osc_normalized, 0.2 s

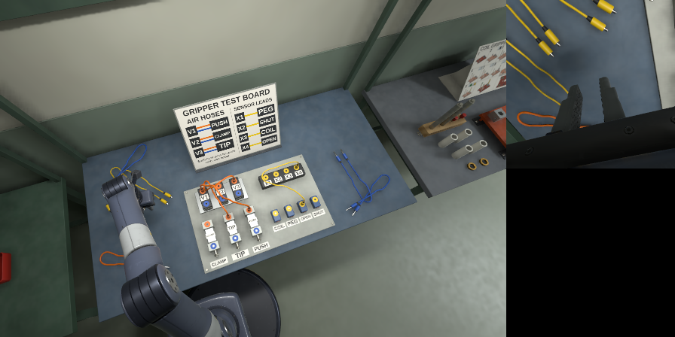R 547 116 153, 0 0 -100, -7 -100 0, 25. Base. Camera 210 -154 1086, 35 -16 -92, -34 -94 3

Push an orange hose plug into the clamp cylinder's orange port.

[0.000, 0.006, -0.001, -0.005, 0.000, 0.000, 0.55, 0.000, 0.317, 0.001]
